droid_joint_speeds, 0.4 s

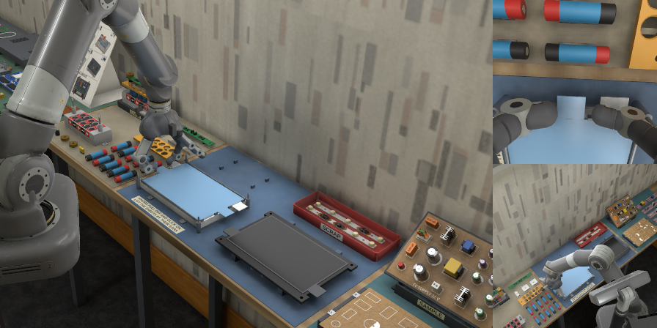R joints -40 31 12 111 -22 46 18, 389 388 35, 0 0 -100, 88 47 0, 32, tips 0 -29 158, 30 125 156, 0 27 160, -30 120 161. Torso joints 694. Base. Camera 222 -1080 899, 23 83 -50, 97 -25 3

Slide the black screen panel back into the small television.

[0.38, -0.20, 0.23, 0.12, -0.10, 0.12, -1.02, 0.79, 0.000, 0.000, 0.000, 0.000, 0.000, 0.000, 0.000, 0.000, 0.000, 0.000, 0.000, 0.000, 0.000, 0.000, 0.000, 0.000]
